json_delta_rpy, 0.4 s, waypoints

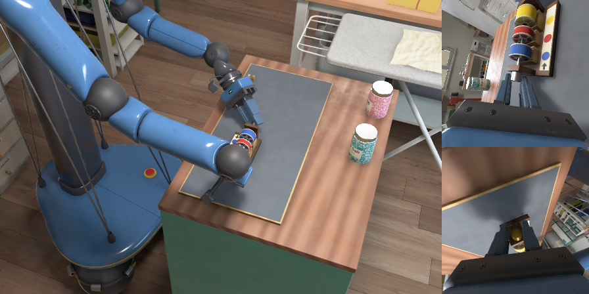R 548 -62 55, -31 46 -83, -95 -15 27, 30. L 517 134 56, 79 -38 -48, -55 -10 -83, 21. Base. Camera 974 -796 1069, -36 58 -73, 85 52 0

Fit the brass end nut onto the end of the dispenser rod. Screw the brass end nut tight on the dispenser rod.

{"right": {"position": {"x": 1.7, "y": 0.2, "z": -0.9}, "rotation": {"roll": 5.8, "pitch": -31.7, "yaw": -1.2}}, "left": {"position": {"x": 0.1, "y": -1.2, "z": -1.4}, "rotation": {"roll": -5.2, "pitch": 28.9, "yaw": -1.6}, "grip": 0.31}, "base": {"forward": -0.1, "left": -0.6, "turn_left": 0.0}}
